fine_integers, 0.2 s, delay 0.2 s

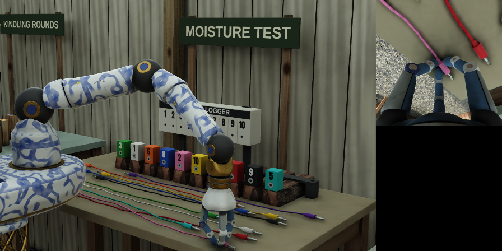R 258 -520 795, 0 1 -100, 35 -94 -1, 14, tips 0 -11 147, 16 9 146, -14 8 146. Base. Camera -884 -1360 1364, 76 63 -18, 64 -77 1
25820,-52049,79520,-30857,-5578,46,1447,0,-1091,14718,1561,942,14638,-1445,808,14586,0,0,0

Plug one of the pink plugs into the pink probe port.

25824,-52136,79372,-30874,-5570,51,0,0,-191,14118,-49,-61,13817,-61,32,13942,-16,0,-1
